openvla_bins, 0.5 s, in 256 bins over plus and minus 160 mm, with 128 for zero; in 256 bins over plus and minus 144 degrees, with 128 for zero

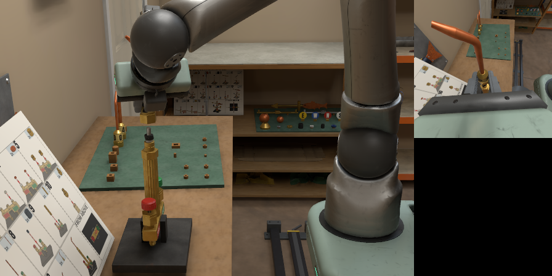R -101 -58 923, -17 32 93, 97 -10 21, 23. Base. Camera 549, -2 -94 -35

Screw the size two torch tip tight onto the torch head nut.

129 131 128 128 128 128 0 128 128 128
